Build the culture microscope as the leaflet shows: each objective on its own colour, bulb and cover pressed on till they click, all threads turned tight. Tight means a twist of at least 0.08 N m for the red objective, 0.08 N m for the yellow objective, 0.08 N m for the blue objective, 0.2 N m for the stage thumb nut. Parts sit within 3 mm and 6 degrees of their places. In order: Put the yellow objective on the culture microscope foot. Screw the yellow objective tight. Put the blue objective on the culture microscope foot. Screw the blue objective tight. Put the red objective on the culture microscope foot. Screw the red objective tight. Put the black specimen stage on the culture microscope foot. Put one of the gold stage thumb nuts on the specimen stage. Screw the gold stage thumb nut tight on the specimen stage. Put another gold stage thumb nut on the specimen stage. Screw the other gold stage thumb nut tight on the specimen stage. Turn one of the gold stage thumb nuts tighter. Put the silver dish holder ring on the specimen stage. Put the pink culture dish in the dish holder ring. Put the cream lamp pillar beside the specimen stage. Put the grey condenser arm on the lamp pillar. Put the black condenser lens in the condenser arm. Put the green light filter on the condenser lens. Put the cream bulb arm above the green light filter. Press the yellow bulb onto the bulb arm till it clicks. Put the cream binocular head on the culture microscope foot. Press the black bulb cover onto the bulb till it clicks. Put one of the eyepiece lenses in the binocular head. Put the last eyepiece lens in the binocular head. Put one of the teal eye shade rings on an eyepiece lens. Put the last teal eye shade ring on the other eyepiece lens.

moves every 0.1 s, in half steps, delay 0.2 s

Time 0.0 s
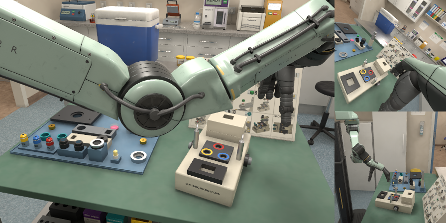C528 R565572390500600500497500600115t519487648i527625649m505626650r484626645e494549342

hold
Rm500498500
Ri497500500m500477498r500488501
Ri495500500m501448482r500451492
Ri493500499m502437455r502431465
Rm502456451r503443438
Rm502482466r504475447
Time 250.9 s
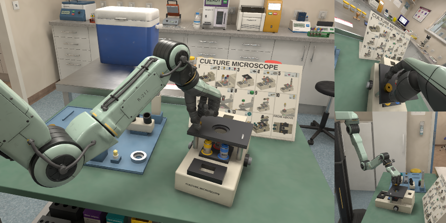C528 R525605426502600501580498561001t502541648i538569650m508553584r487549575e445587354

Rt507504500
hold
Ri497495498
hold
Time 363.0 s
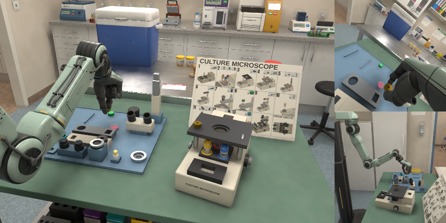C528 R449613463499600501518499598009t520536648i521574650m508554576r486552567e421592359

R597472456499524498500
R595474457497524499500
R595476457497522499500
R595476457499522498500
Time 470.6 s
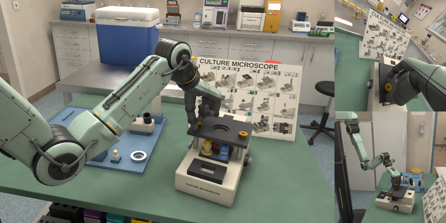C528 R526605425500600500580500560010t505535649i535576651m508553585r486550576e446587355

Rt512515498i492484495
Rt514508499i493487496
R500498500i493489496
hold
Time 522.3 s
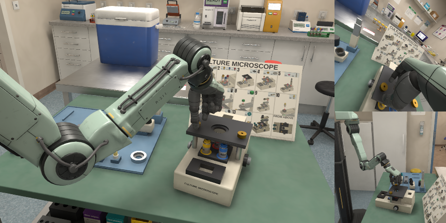C528 R527603425502600501551499586025t519526648i520586650m508553589r486548580e452585353

R500500500500484500500
R499500498500484500500
R500500500500482500500
R500500500500482500500
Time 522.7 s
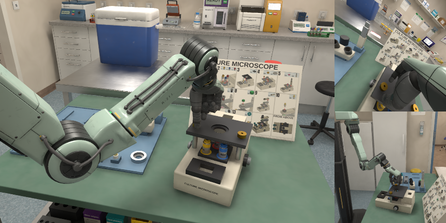C528 R527603425502600501539499592025t519526648i520586650m508553589r486548580e455583353

R500500500500484500500
R500498500500484500500
R500500500500484500500
R500500500500490500500
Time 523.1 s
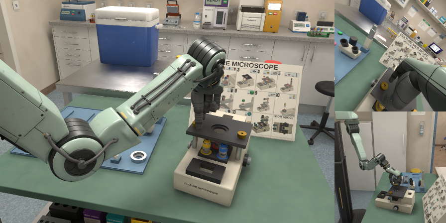C528 R527603425502600501527499596025t519526648i520586650m508553589r486548580e457582353

hold
hold
hold
Rt500504500i500497500
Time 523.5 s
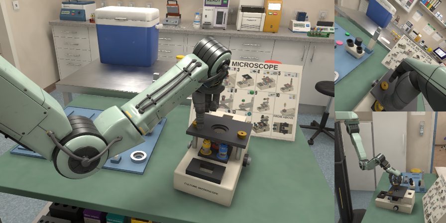C528 R527602425502600501519499598025t519526648i520586650m508553589r486548580e459581353

Rt500505500i500496500
Ri500496500
Rt500504500i500495500
Ri500495500
Rt500503500i501495500
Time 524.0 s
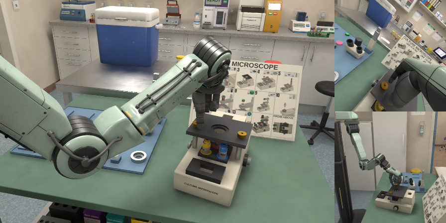C528 R527602425502600501519499598018t519531648i520582650m508553589r486548580e459581353

Rt500503500i501495500
Rt500503500i501495500
Rt500503500i500495500
Rt500503500i500495500
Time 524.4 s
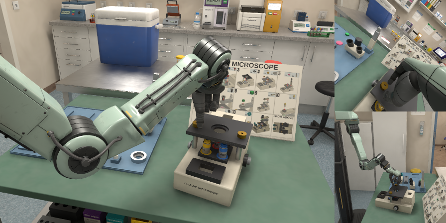C528 R527602425502600501519499598011t520534648i521576650m508553589r486548580e459581353

Rt500504500i501495500
Rt500504500i500501500
Rt500504500
Rt500504500
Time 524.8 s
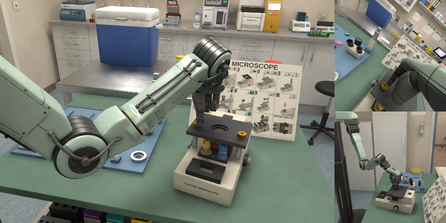C528 R527602425502600501519499598005t520538648i521572651m508553589r486548580e459581353

Rt500504500
Rt500504500
Rt500504500
Rt499504500
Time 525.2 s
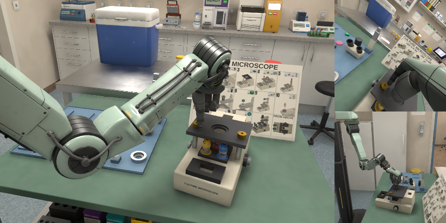C528 R527602425502600501519499598001t520543648i521573650m508553589r486548580e459581353

Rt499503500
Rt500504500
Rt501505498i501493498
Rm500499498r500500498
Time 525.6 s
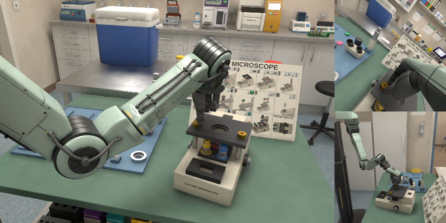C528 R527602425502600501519499598000t519547649i521573650m508553589r486548580e459581353

Rt501504498i501493498m500499497r500500497
Rt500503499i501495499m500500496r500500497
Rt500504499i501495499r500501497
R500500500t500505498i501494498m500500498
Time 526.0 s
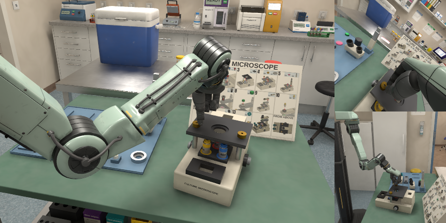C528 R528602425502600501519499598000t520552647i522568649m508552587r486548577e459581353

Rt500506498i501493498
Ri501492497m500500499r500500499
Rt501507498i501492497m500500499r500500499
Rt501508497i502491497m500500499r500500499
Rt501509497i502490497m500500499r500500499
Rt501505498i501493498
Rt500491501i499504500m500500502r500499503
Rt500477502i498516501r500499505
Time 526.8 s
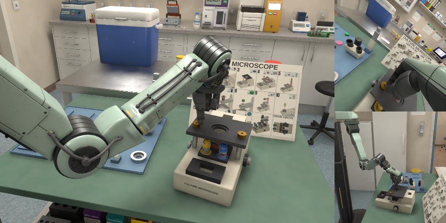C528 R528602425502600501519499598000t520553647i522567649m508553583r486549574e459581353

Rt499475502i497519501m499501504r500499505
Ri498516501m499500503r500500503
Ri499506500m500500503
Ri500501500
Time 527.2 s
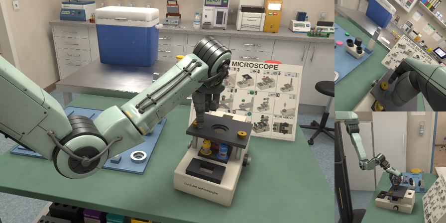C528 R528602425502600501519499598019t519530649i520584650m508553587r487548579e459581353

Rm500500502
hold
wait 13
R500500500500512500500
R500500500500526500500
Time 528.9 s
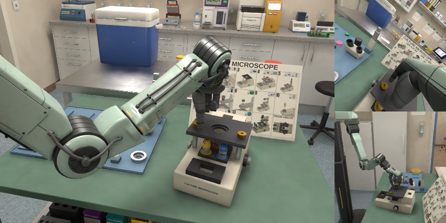C528 R528602425502600501519499598025t519526649i520587650m508553590r486548580e459581353

R497498499502530499500
R497498499502530499500
R498500501500530500500
R500500500500530500500
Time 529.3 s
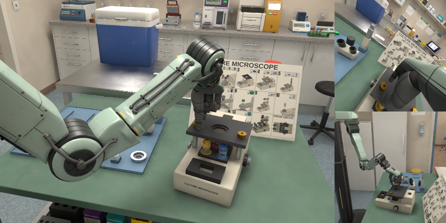C528 R528602425502600501534498594025t519526649i520587650m508553590r486548580e456583353

R500502500500530500500
R500500500500530500500
R500500500500530500500
R498500501500530500500
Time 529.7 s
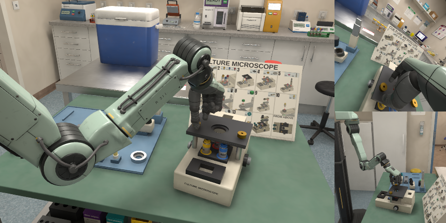C528 R528602425502600501555498584025t519526649i520587650m508553590r486548580e451585353

R498500501500530500500
R500500500500528500500
R500498500500518500500
hold
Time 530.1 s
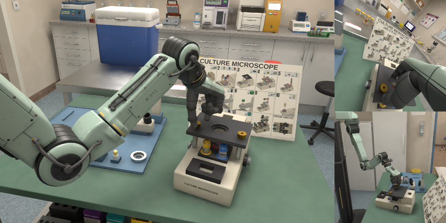C528 R527602425501600501573498569025t519526649i520587650m508553590r486548580e448586354

hold
hold
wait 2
R498502501
hold
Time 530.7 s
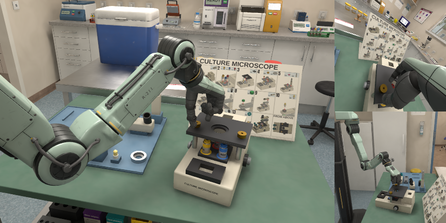C528 R527602425501600501578498563025t519526649i520587650m508553590r486548580e447586354

R498500501
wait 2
Rt501503500i500498500
Rt500506500i500494500
Rt500506500
Rt500505500i500494500
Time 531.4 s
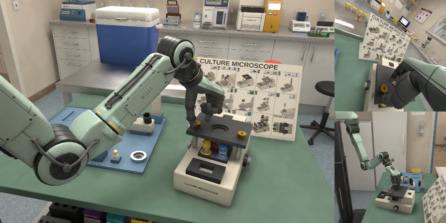C528 R527602425501600501578498563024t519527649i520587650m508553590r486548580e447586354

Rt500505500i501494500
Rt500505500i501494500
Rt500505500i501494500
Rt500505500i500494500
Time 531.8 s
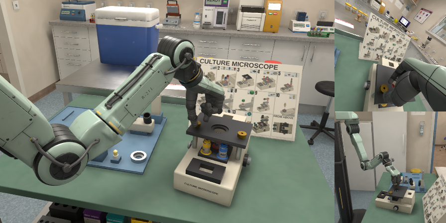C528 R527602425501600501578498563013t519534649i520579650m508553590r486548580e447586354

Rt500500499i500494500
Ri501494500
Rt500499500i501494500
Rt500499500i501494500
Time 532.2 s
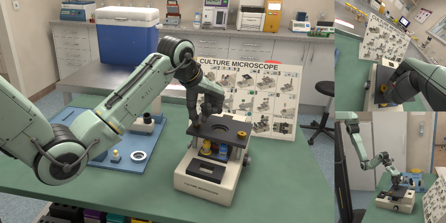C528 R527602425501600501578498563005t519538649i521572651m508553590r486548580e447586354

Ri500494499
Rt502516496i503484494m500500498r500500499
Rt501513497i502489496m500500496r500500497
Rt501510498i501493497r500500496
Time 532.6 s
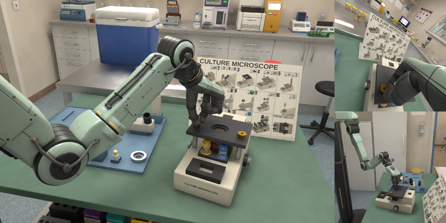C528 R527602425501600501578498563003t519537648i522565651m508553590r486548580e447586354

Rt500508498i501492497m500500496r500500496
Rt501509497i502491496m500500496r500501497
Rt501510497i502490496r500501498
Rt501511496i502489495m500500498r500501498
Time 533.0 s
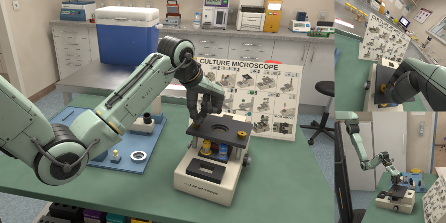C528 R527602425501600501578498563000t520543647i523560649m508553586r486548575e447586354

Rt501512496i502488495
Rt501513495i502487494
Rt501514495i502486493
Rt501515495i502485493
Ri503484493
Rt502517494i503483492
Ri504482492
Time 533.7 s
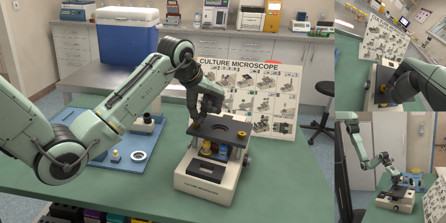C528 R527602425501600501578498563000t520544647i523560649m508553582r486550573e447586354

Rt502518493i502481491
R495500503t503515494i501481491
R498500501t504519493i504478490m500500499
Rt502495503i499506502m500500508r500499507
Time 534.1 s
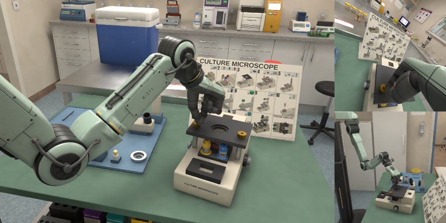C528 R528602425502600501578498563000t518547646i523559648m508553582r486550573e447586354

R500500500t502499503
Rt502502501m500500506
Rt501505500
Rt502515495i502485495m500500499r500500499
